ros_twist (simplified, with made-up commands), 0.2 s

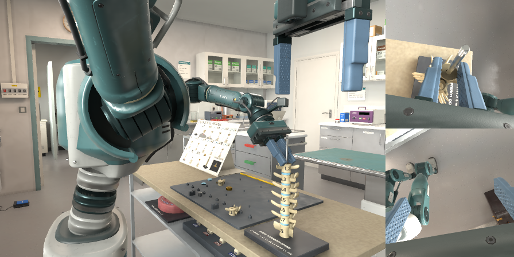R 257 -384 1255, 0 0 -100, 0 -100 0, 110. L 449 -88 1079, 10 -70 -71, -99 -14 0, 21. Base. Camera -1 -672 1233, 31 95 -10, 95 -31 -1

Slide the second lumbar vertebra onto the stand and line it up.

right_twist: {linear: {x: 0.000, y: 0.000, z: 0.000}, angular: {x: 0.00, y: 0.00, z: 0.00}}
right_gripper: {position: 0.110}
left_twist: {linear: {x: -0.003, y: 0.002, z: 0.000}, angular: {x: 0.01, y: 0.00, z: -0.65}}
left_gripper: {position: 0.019}
cmd_vel: {linear: {x: 0.000, y: 0.000}, angular: {z: 0.00}}
